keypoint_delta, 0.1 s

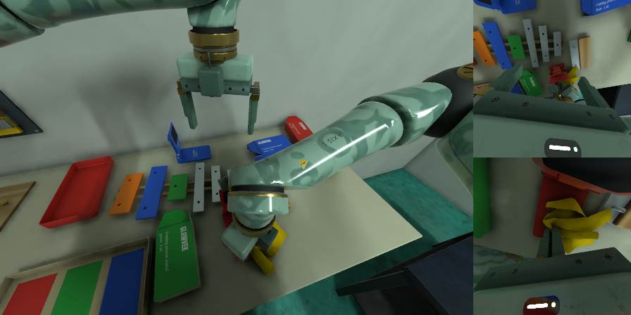R 27 389 117, 0 100 -1, 65 1 76, 3. L -31 180 276, 0 100 0, 99 0 -16, 110. Base. Camera 1236, 0 71 71, 100 0 0

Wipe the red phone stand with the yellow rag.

R506507502496501497502501504 L500500500500500500500500500 B500500500
